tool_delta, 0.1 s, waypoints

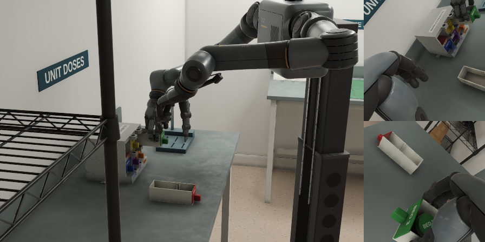R -94 632 1744, -4 100 2, -21 1 -98, 52, tips 16 11 123, 26 79 124, 6 80 125, -14 42 56. L -22 461 1326, 0 100 -1, 73 -1 -68, 72, tips 17 -2 124, 28 -91 125, 6 -91 124, -13 -40 66. Base. Camera 771, 0 31 95, 100 0 0

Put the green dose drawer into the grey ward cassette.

R492500500499488500486t501525496i499487498m500487497r500500500 L499500500500500500501t500500500i500500500m500500500r500500500 B500500500
